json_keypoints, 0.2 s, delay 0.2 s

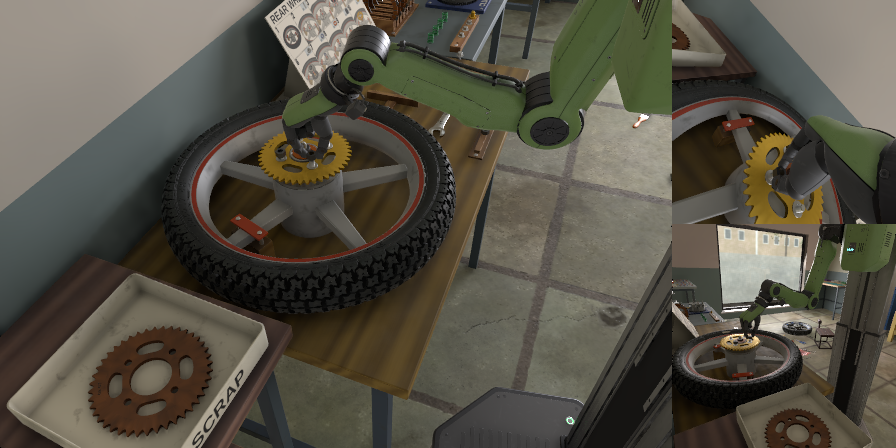R 526 -217 192, 0 -13 -99, 100 0 0, 4, tips 16 32 124, 16 59 126, 7 44 63, -10 43 56. Base. Camera 287 535 777, 19 -69 -70, -98 -21 -6
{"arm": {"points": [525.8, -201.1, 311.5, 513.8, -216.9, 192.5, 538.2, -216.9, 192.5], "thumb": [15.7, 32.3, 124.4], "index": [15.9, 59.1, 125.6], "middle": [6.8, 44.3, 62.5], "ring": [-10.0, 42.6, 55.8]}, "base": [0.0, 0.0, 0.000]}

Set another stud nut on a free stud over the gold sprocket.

{"arm": {"points": [527.4, -201.6, 303.1, 517.7, -217.4, 184.2, 537.7, -217.4, 184.2], "thumb": [17.0, 44.3, 121.2], "index": [17.8, 47.8, 121.5], "middle": [6.7, 44.3, 62.4], "ring": [-10.0, 42.4, 55.9]}, "base": [0.1, 0.0, 0.000]}
